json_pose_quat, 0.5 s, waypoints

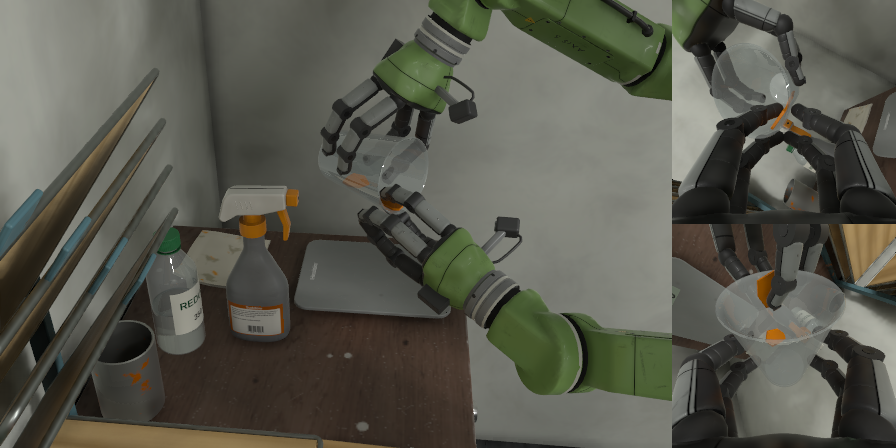R 517 -118 261, 52 15 -84, 59 65 48, 65, tips 18 -41 146, 18 40 147, -18 36 146, -18 -37 146. L 491 -71 220, 76 -61 24, -9 -47 -88, 8, tips 18 15 146, 18 -8 146, -18 -7 146, -18 7 146. Camera 468 644 659, 9 -84 -54, -99 -10 0
{"right": {"position": [0.517, -0.118, 0.261], "rotation": [0.219, 0.379, 0.881, 0.177], "gripper": 0.065, "thumb": [0.018, -0.041, 0.146], "index": [0.018, 0.040, 0.147], "middle": [-0.018, 0.036, 0.146], "ring": [-0.018, -0.037, 0.146]}, "left": {"position": [0.491, -0.071, 0.220], "rotation": [0.181, -0.379, 0.484, -0.768], "gripper": 0.008, "thumb": [0.018, 0.015, 0.146], "index": [0.018, -0.008, 0.146], "middle": [-0.018, -0.007, 0.146], "ring": [-0.018, 0.007, 0.146]}}

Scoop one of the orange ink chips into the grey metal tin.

{"right": {"position": [0.518, -0.118, 0.261], "rotation": [0.219, 0.380, 0.881, 0.177], "gripper": 0.050, "thumb": [0.018, -0.035, 0.146], "index": [0.018, 0.031, 0.146], "middle": [-0.018, 0.027, 0.145], "ring": [-0.018, -0.028, 0.145]}, "left": {"position": [0.489, -0.069, 0.219], "rotation": [0.180, -0.378, 0.483, -0.769], "gripper": 0.000, "thumb": [0.018, 0.014, 0.146], "index": [0.018, -0.004, 0.145], "middle": [-0.018, -0.006, 0.145], "ring": [-0.018, 0.006, 0.145]}}
